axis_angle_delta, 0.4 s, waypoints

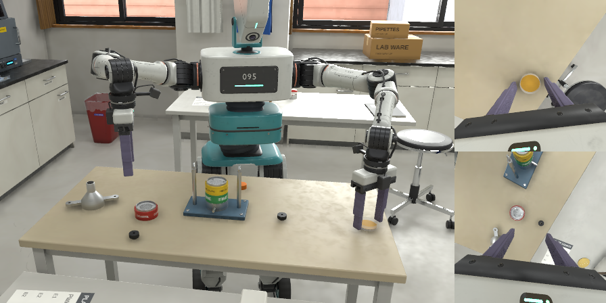R 529 -380 202, 0 0 -100, 100 9 0, 85. L 579 301 19, 0 0 -100, -42 91 0, 75. Base. Camera 1654 -201 693, -92 8 -38, 8 100 0

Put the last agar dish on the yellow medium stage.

right position: -0.1 0.0 0.0; rotation: -0.16 -0.98 0.09 0.4
left position: 0.0 0.0 0.0; rotation: -0.36 -0.27 -0.89 0.8; gripper: 5.0
base: 0.0 0.0 0.0
